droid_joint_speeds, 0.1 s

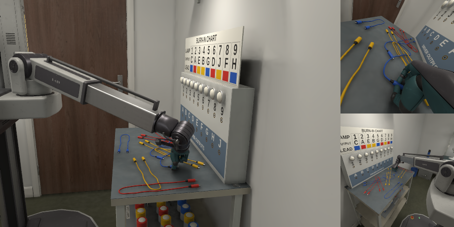R joints 40 75 301 32 -94 -113, 631 -365 -4, -9 3 -100, 31 95 0, 0, tips 18 38 104, 19 57 103, 7 33 70, -8 28 65, -17 31 57. Torso joints 700. Base. Camera 357 -1294 469, 26 94 -23, 97 -26 2

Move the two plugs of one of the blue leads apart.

[0.00, 0.00, 0.000, 0.00, 0.00, 0.00, 1.00, 0.000, 0.000, 0.000, 0.000, 0.000, 0.000, 0.000, 0.000, 0.000, 0.000, 0.000, 0.000, 0.000, 0.000, 0.000, 0.000, 0.000, 0.000, 0.00]
